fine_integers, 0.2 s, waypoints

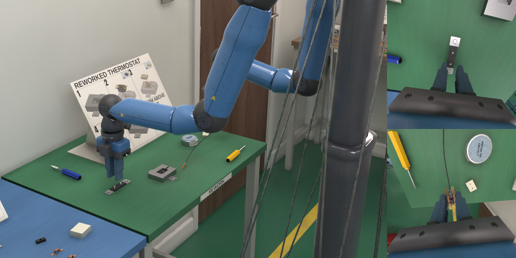R 426 -219 88, 1 0 -100, 100 9 1, 22. L 506 275 53, 0 0 -100, -100 0 0, 22. Base. Camera -571 1480 916, 50 -76 -41, -84 -55 1
42644,-21911,8822,21135,23191,121,2166,50602,27540,5256,-22261,22153,-13,2156,0,0,0

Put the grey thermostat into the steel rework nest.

42796,-19189,10494,18282,25541,-7,0,50583,27552,5229,-22261,22153,-16,2156,13,0,0
